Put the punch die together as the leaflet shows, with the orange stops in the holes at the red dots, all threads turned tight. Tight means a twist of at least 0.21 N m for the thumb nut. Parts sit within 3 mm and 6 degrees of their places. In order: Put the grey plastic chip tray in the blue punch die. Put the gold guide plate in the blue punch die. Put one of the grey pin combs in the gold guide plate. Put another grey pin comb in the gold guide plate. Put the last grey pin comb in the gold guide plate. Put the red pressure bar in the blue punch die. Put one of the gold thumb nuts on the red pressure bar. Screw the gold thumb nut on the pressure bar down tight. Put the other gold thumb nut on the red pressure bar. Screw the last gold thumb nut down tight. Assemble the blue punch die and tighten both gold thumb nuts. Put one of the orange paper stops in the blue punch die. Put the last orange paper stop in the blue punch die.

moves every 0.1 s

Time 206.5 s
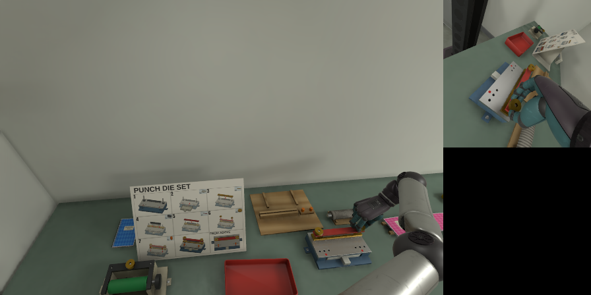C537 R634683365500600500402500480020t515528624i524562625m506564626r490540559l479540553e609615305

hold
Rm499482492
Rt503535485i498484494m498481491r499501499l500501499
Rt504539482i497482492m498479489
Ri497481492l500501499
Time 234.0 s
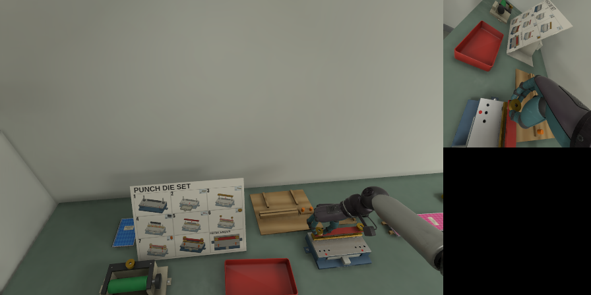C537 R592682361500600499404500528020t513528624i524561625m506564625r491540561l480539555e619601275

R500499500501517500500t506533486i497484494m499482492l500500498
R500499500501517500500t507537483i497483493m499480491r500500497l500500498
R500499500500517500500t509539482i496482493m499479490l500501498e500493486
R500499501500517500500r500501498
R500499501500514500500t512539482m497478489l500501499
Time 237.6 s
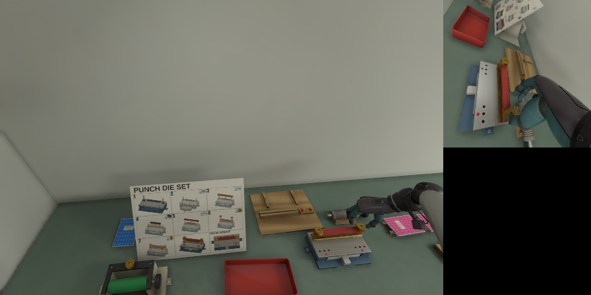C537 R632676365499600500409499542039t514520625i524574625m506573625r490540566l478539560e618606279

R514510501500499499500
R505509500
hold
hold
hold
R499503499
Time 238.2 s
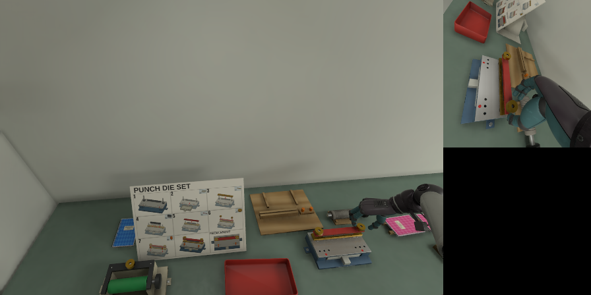C537 R634679365500600500409500542039t514520625i524574625m506573625r490540566l478539560e618609282

R499506499t501506500i500496501m500495500
R499509499
R499508500i500496500m500495500
Rt500505500i500494500m500495500
Rt500505500i500494500m500495500
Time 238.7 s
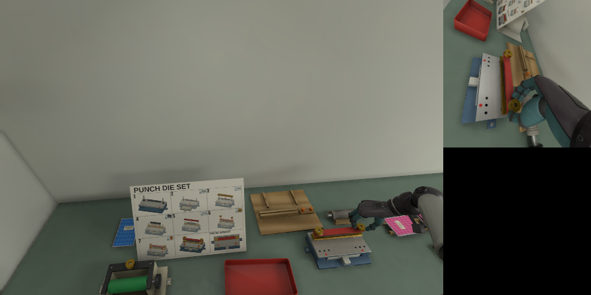C537 R634682365500600500409500542027t515525625i524569625m506567625r490540566l478539560e618611283

Rt499500500m500495500
Ri500494500m500499500
Ri500494500
R499500499i500496500
Rt501518495i498493497m500492497r500500499l501500499
Rt503531489i497487494m499486494r500500497l501500497
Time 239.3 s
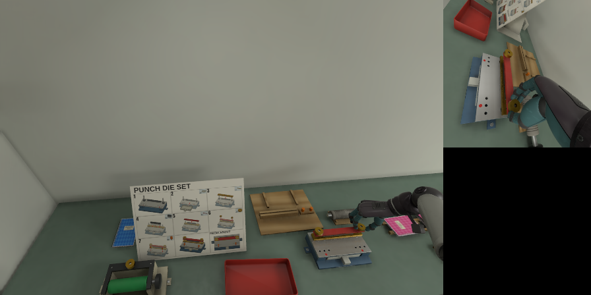C537 R634682365500600500409500542022t515526625i524562626m506564625r490540566l478539559e618611283

Rt503528490i497488495
R499499499500501500500t503530489i498486495m499486494r500500497
R499499499500506500500t503531488i498484494m500485493r500500497l501501497
R499499500500511500500t503532487
R499499499500515500500m500484493r500500497
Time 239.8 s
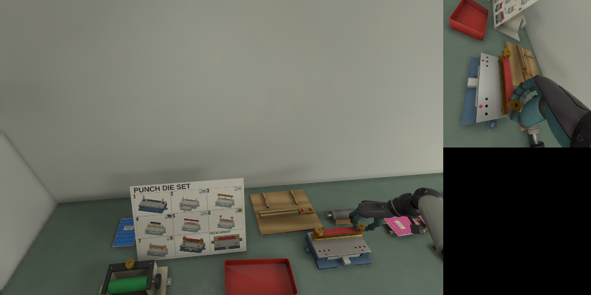C537 R634682365500600500412500547019t515528624i525561625m506564625r490540561l479540555e619610281

R499499499500517500500t504535485i496484493m499483492r500501497l500500498e503495480
R499499499500517500500t506538483i496482493m499481491l500500498
R500499500500517500500t508540481m499479490r500501497l500500498
R500498500500517500500l500501498
R500498500501517500500t511540481r500501498
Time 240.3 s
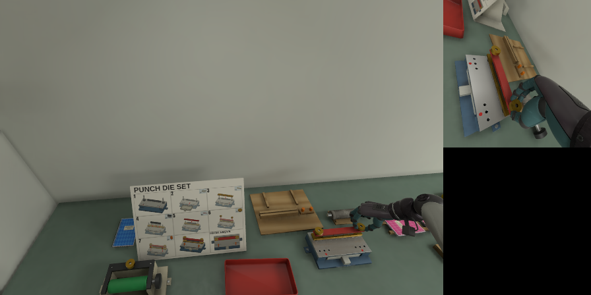C537 R634682365500600499426500568018t510528624i525559625m506565625r490541557l479540552e620607273

R501499500501514499500
R501499501500511499500
R501499501500508500500t515540481m499477489r499502499l500501500
R500498500500507500500
R500498500500506500500t516539481i495483492
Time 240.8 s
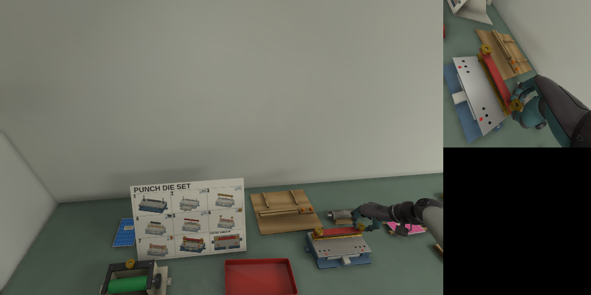C537 R634682365499600500438500578017t508530623i526559625m505565625r490543556l478542551e620604269

R500498500500506499500
R500498500500506499500
R500498500500506499500t517539481i494483492
R500498500500507500500
R500498500501507500500t518539481i494482492
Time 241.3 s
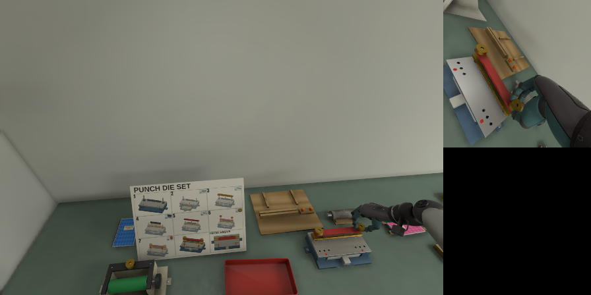C537 R634682365500600499444500583017t509530623i526559625m505565625r490543556l478542551e620602268

R500498501501507500500
R500498501500507500500t519539480m500477488
R500498501500507500500e500498496
R500498500500507499500t520539480i494481491
R499499499500506499500
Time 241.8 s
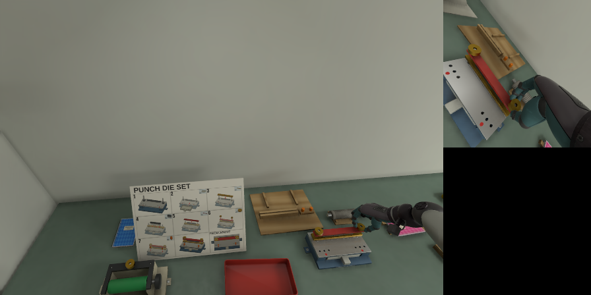C537 R634682365500600500452500588018t511529624i527560625m510565625r490543556l478542551e619601265

R499499499500506500500
R499499499500507500500t519540479i493480490m495476487
R499499499500507500500
R499498499500511500500
R500498500500514500500m503482491
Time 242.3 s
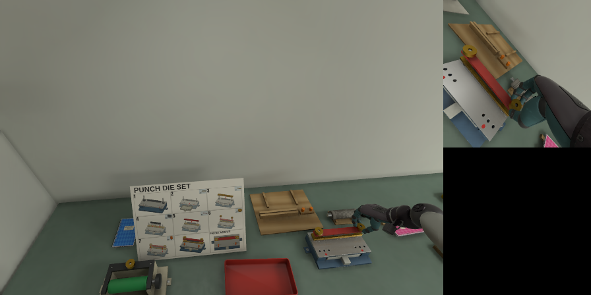C537 R634682365500600500461500592017t517529624i524562625m500561624r490543556l478542551e619599264

R499499499500500500500
Rt512539480i496477490m504484492
R498500499500494500500
Rt508538481i494476489m502482491
Ri492475488
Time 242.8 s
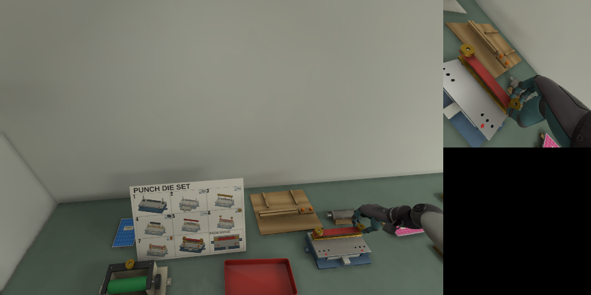C537 R634683365500600500460500592017t521530624i527562625m504561624r490543556l478542551e619599264

hold
R497499498500503500500t507538481i495476489
R496499498500506500500
R496499498500508500500t506539481i497477490
R495499498500508500500
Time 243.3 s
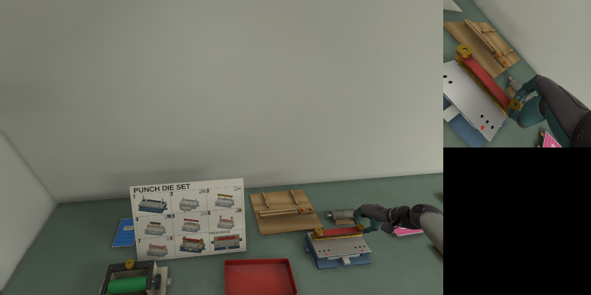C537 R634682365500600500465500594019t520529624i518565625m505561624r490543556l478542551e618598264

R495499498500506500500t505539482i502476491
Ri496474489m499483491
R493499497499501501500
Rt505539482i498475490
R496499498t506540481i504477492
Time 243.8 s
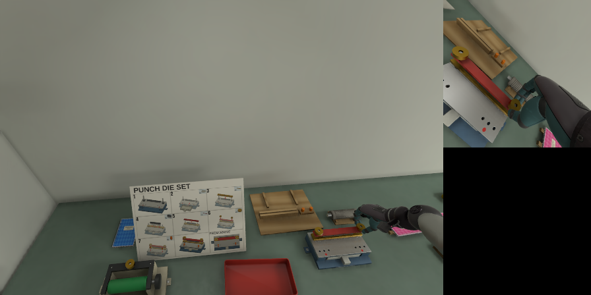C537 R634682365500600500470500595019t517528624i518564625m504561624r490543556l478542551e618596263

hold
R495499498500502500500t505539481i497475489
R495499498500505500500
R495499498500507500500
R496499499500508500500
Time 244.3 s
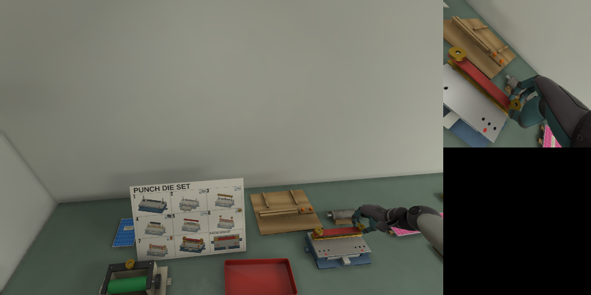C537 R634682365500600500475500597015t516529624i530557623m504562624r490543556l478542551e617594263

R496499499500506501500t507539481i490483492m501481490
hold
hold
Rm503479490
R499499500
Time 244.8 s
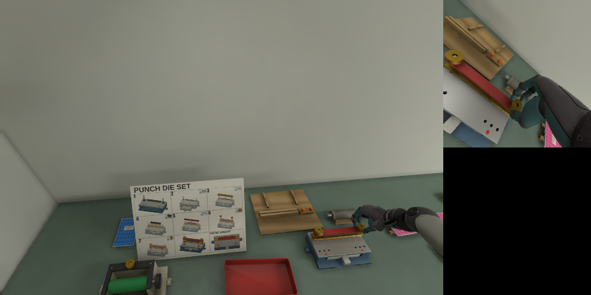C537 R634682365499600500480500598016t512529624i525558624m500563624r490543556l478542551e617592263

hold
R501499501500503499500t512539481i495482492m506479489
R502499501500506499500
R502499501500508500500
R501499500500509500500i494480491m498480491
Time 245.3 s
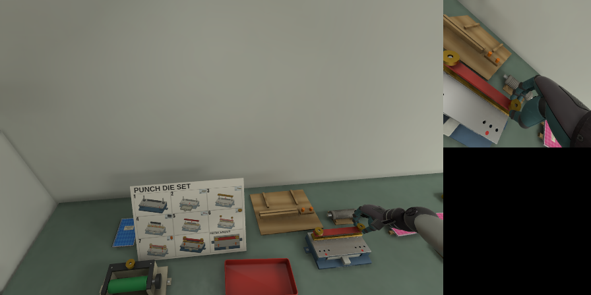C537 R634682365500600500485500599019t513528624i526560625m509564625r490543556l478542551e617591264

R500499499500507500500
hold
R503499500t515541480i498480491m499478489
Rt513541481i501479492m499480490
hold
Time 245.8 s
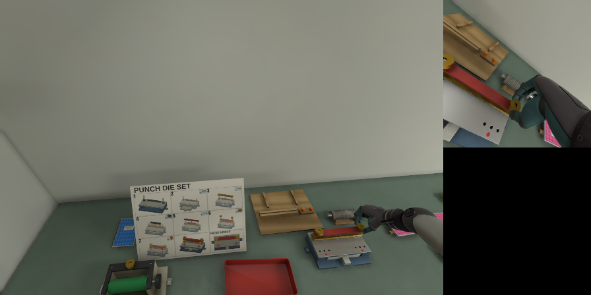C537 R635682365500600500490500600019t514528624i522563625m505562625r490543556l478542551e616589264

Ri498477490
R499499499499503500500
R499499499499506500500
R498499499500508500500i495476489m499482491
R498499499500509500500
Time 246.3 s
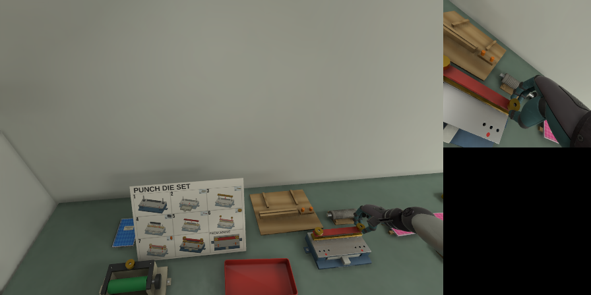C537 R635682366500600500495500600019t514528624i524562625m506562625r490543556l478542551e615587265

R498499499500507500500
Ri500478491
hold
hold
Rt512541480i495477490
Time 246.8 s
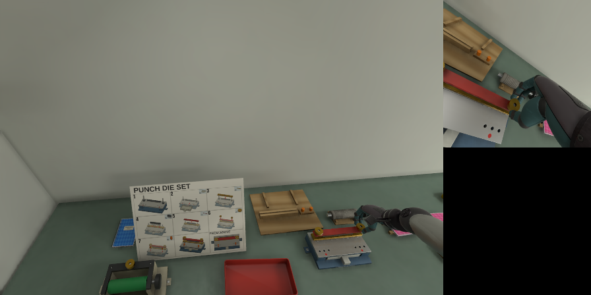C537 R635682366500600500501500600019t514528624i526562625m506562625r490543556l478542551e614584266

Rt511538484m499484492
Rt505518495i498490497m500492497
R499498499t501500500i505498500m501500500
Rt502498500i506501500m501503500
Rt501496500i503504500m500504500
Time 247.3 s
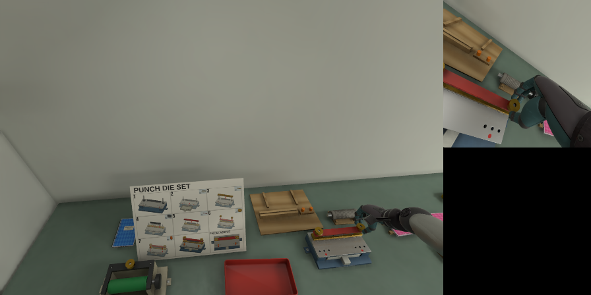C537 R635682366500600500501500600023t513525625i524564626m507564625r490543556l478542551e614584267

Rt502491499i502510499m500511499r500499502l500499501
Ri500510500m500512500r500498506l500500503
Rt501496500i499506500m500507500r500499505l500499504
Rt501501500m500501500r500499503l501498506
R499493499m500498501r501498504
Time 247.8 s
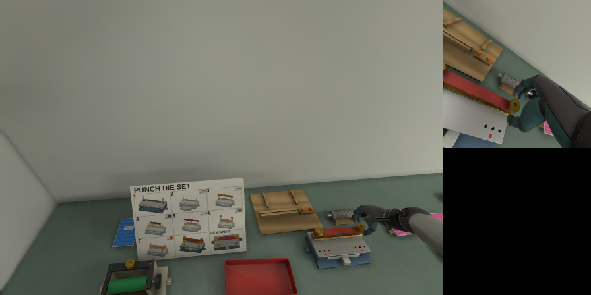C537 R635682366499600500501500600041t515518624i525574625m506575625r490541561l478540555e614584267

R499485499t500504500i499497500r500499505l501499504
R496477501t500505500i499495500m500496500
R493472504i500495500m500495500
R480475515500498499500t500504500i500495500m500494500r500500501
R464482527500497500500t500503500i500497500e490484521
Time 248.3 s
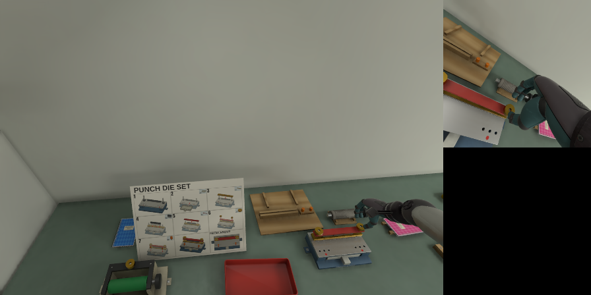C537 R632673367500600500501500600030t515524624i524568625m506569625r490540566l479539559e611578267

R449491538500495500500t500499500i500499500m500499500e488486534
R441496544500495500500t501507499i499496499m500496499r500500499l500500499e485487542
R438499547500495499500t500499500i500499500m500499500r500501500l500499500
R437502547500495500500t501507499i500497499m500496499r500500499l500500499
R440511544500495500500t500499500i500502500m500501500r500500501l500500501
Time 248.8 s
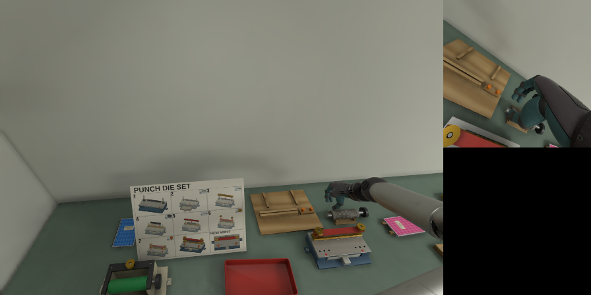C537 R608671386500600499493501600023t515527624i524565625m506565625r490540566l478539559e604572285

R446523540500496500500
R461535528501497500500t499498501
R479541514
R493537503m500501500
R498528499
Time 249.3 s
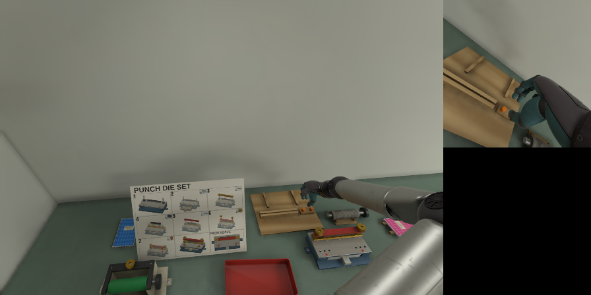C537 R593686398500600500489500599024t515527624i523567625m506566625r490540566l478539560e600578302

R499516499
R499507499
hold
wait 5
R500498499
hold
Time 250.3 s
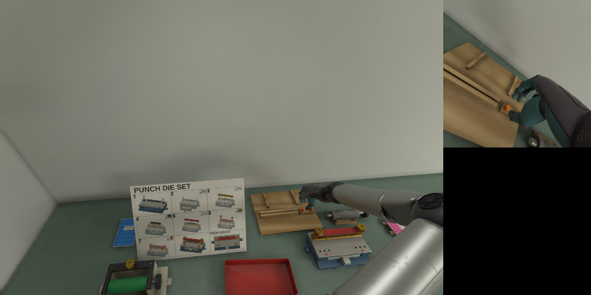C537 R593690398500600500489500599025t515527624i523567625m506567625r490540566l478539560e600580304

hold
hold
R499505499
R499512500
R499518500
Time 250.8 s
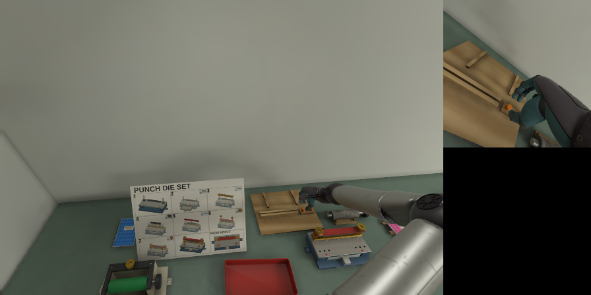C537 R593692398500600500489500599025t515527624i523567625m506567625r490540566l478539560e601581305

R499519500t500505500i500497500m500495500
R498517499
R498513499t500505500i500497500
Rt500505500i500496500m500495500
R499503499t500504500m500495500
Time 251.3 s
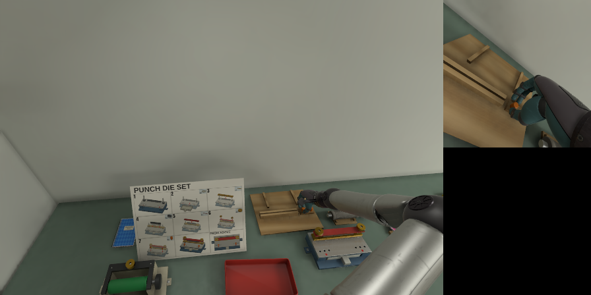C537 R592699398500600500489500599013t515533625i523562625m506561625r490540566l478539560e601586307

Rt500505500i500496500m500495500
Rt500501500i500496500m500495500
Rm500501500
R500499499t500500499i500496500
Ri500496500m500501499
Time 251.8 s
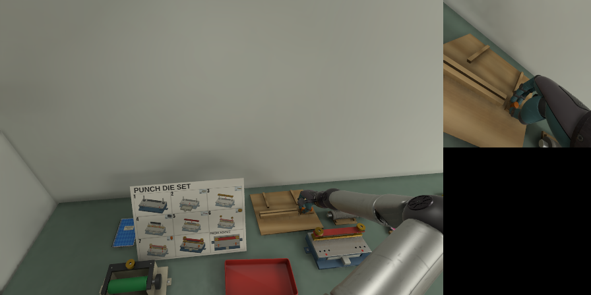C537 R593699398500600500489500599009t515534625i523557625m507559625r490540566l478539560e601586307

Ri500496501
Rt500502500i500500499
Rt501508498i500499499m500497499r500500499l501500499
Rt501510498i499498498m500496499r500500497l501500497
hold
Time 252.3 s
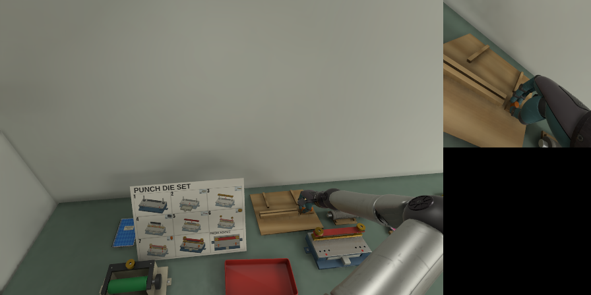C537 R593699398500600500489500599007t515536624i523556625m507559625r490540565l479539558e601586307

R499499499t501509497i499496498m499495498r500500497
Rt501510496i499495498m499494497r500500497l501500497
hold
R499498499t501511497i499495499r500500497
R499491499r500500497l500500498
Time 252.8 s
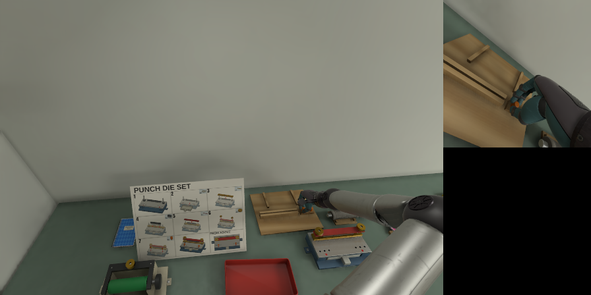C537 R593699398500600500489500599005t515536624i523555625m506558625r490540561l479539555e601586307

R499483499
R499473499t500511497r500501497l500500498
R500464499
R502452497500502500500
R506445492499506500500i499495498r500501499l500501499
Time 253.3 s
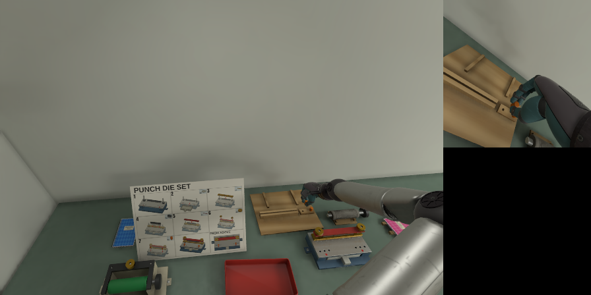C537 R593684397500600500491500600005t515536624i523555625m506558625r490541557l479539552e599578303

R514450480499517500500
R524461469500529500500
R532477460500537500500r499501499l500501499
R536488458500540500500t500512496i499495498m500493498
R537495457500540499500t500514495i499494498m500493497r499501499l500501499
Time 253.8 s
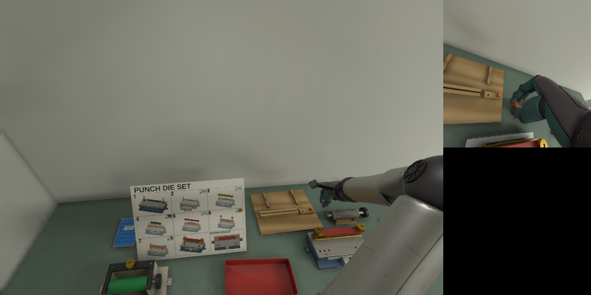C537 R605672383499600499537501593005t515536624i523555625m506558625r490542556l478541551e581555301

R538497457500540499500t500516494i499493497m500492496r500501499
R538497457500541499500
R538498456500541499500
R538499457500541499500
R537503457499540499500
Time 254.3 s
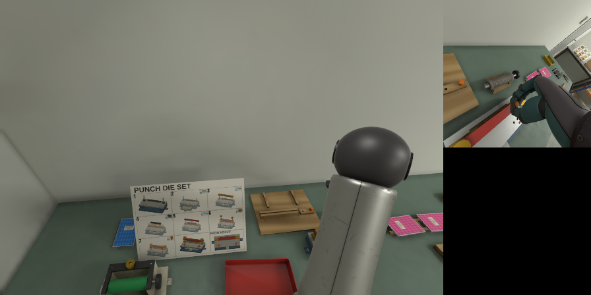C537 R622671364499600501584500554004t515537624i524554624m506558625r490543556l478542551e557550312

R535513459499538499500
R531524463499534499500
R521534475499523499500
R511538487499512499500
R504533495t501513495i498495498
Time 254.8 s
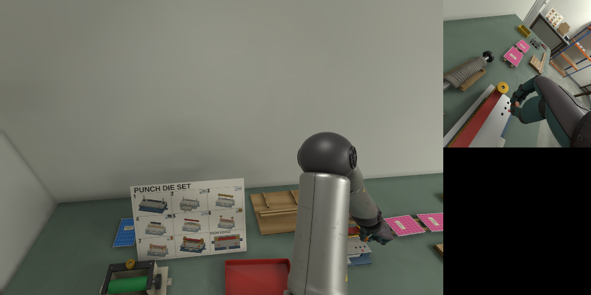C537 R632683353500600500598500518004t515537624i524554624m506558625r490543556l478542551e550563328

R501524498t500510497i499497499m500493498
R499513498
hold
R499501499m499493497
hold
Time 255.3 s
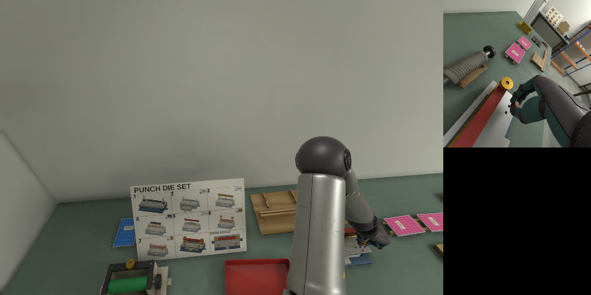C537 R632688352501600500598500518005t515536624i524554625m506558625r490543556l478542551e551568331

hold
R501500499
R502502500
R503503501
R502504501
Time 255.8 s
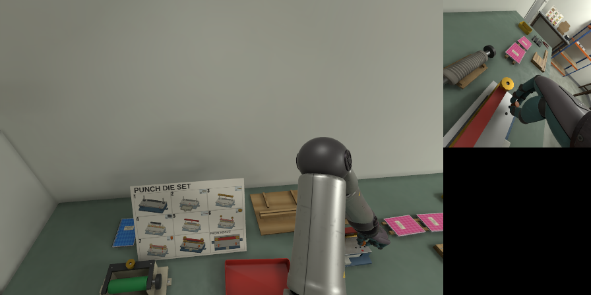C537 R633689353500600500598500518005t515536624i524554625m506558625r490543556l478542551e551569332

R501504500
R500504499
R500504499
R500503500
R499502500
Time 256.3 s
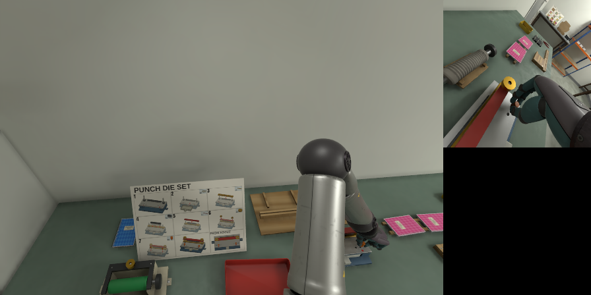C537 R633690353501600500598500518005t515536624i524554625m506558625r490543556l478542551e552570333

hold
R498500498
hold
R499500497
R501500497
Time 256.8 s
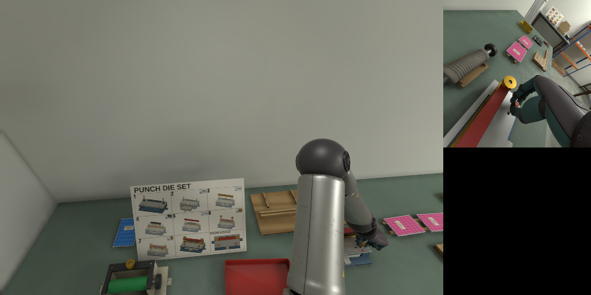C537 R633691353501600500598499518005t515536624i524554625m506558625r490543556l478542551e552570333

R502500498
R502500499
R501500501
R500500501
R498500501
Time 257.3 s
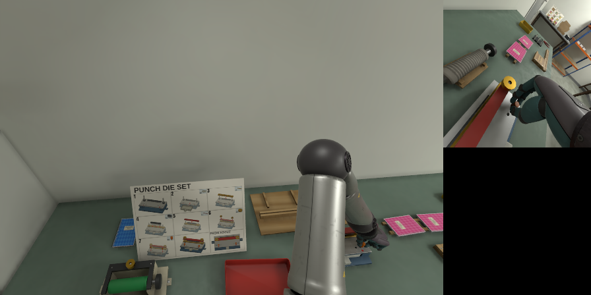C537 R633691353500600500598500518005t515536624i524554625m506558625r490543556l478542551e553571333

hold
R497500500
R499501499t501512496m500492496
R500502498t501514495i499495499m500491496
R500503498t501516494i498494498m500491495
